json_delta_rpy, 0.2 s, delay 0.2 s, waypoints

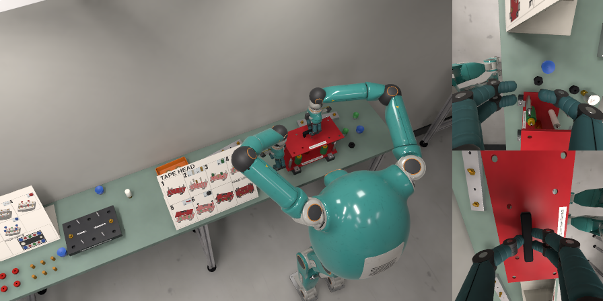R 454 -42 1047, -5 0 -100, -100 0 5, 9, tips 0 -13 144, 12 12 146, -12 13 146. L 377 188 1012, 2 1 -100, 100 1 2, 30, tips 0 24 129, 12 -23 131, -12 -23 131. Base. Camera -490 720 2639, 52 -18 -83, -38 -93 -4

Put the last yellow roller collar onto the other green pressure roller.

{"right": {"position": {"x": 0.1, "y": 10.8, "z": -24.0}, "rotation": {"roll": 0.1, "pitch": 0.0, "yaw": -0.1}, "grip": 0.00, "thumb": {"thumb_x": 0.0, "thumb_y": 37.1, "thumb_z": -25.0}, "index": {"index_x": 0.0, "index_y": -34.1, "index_z": -21.1}, "middle": {"middle_x": 0.0, "middle_y": -33.9, "middle_z": -21.0}}, "left": {"position": {"x": 0.0, "y": -0.6, "z": 0.4}, "rotation": {"roll": -0.3, "pitch": 0.2, "yaw": -0.5}, "thumb": {"thumb_x": 0.0, "thumb_y": -0.1, "thumb_z": 0.0}, "index": {"index_x": 0.0, "index_y": -0.3, "index_z": 0.4}, "middle": {"middle_x": 0.0, "middle_y": 0.2, "middle_z": -0.1}}, "base": {"forward": 0.0, "left": 0.2, "turn_left": 0.0}}
